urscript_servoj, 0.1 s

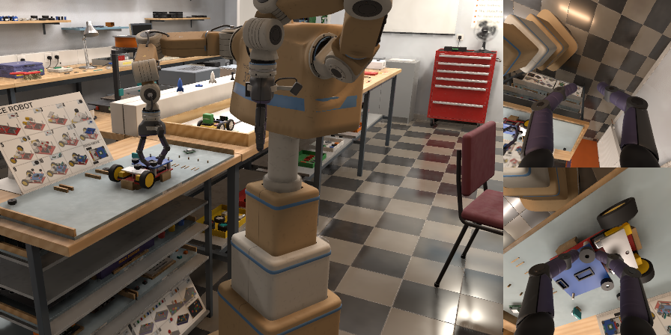R joints 90 47 -109 116 -72 -9 161, 323 -304 87, 0 0 -100, 100 -6 0, 24, tips 0 -21 146, 0 20 147. L joints 140 46 -121 127 -75 30 37, 308 308 301, 0 -1 -100, 63 78 0, 31, tips 0 24 146, 0 -23 147. Torso joints 607. Base. Camera 907 1163 588, -53 -79 -32, -83 55 2
servoj([1.5632, 0.8163, -1.9102, 2.0175, -1.2591, -0.1623, 2.8088]) # right
rq_move(206) # right
set_thumb([0.000, -0.021, 0.146]) # right
set_index([0.000, 0.020, 0.147]) # right
servoj([2.4420, 0.8076, -2.1205, 2.2225, -1.3133, 0.5202, 0.6451]) # left
rq_move(193) # left
set_thumb([0.000, 0.024, 0.146]) # left
set_index([0.000, -0.023, 0.147]) # left
set_torso([0.607])
set_base([0.000, 0.000, 0.0000])

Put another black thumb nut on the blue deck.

rq_move(197) # right
set_thumb([0.000, -0.022, 0.146]) # right
set_index([0.000, 0.022, 0.147]) # right
servoj([2.4426, 0.8081, -2.1203, 2.2234, -1.3134, 0.5203, 0.6457]) # left
set_index([0.000, -0.024, 0.147]) # left
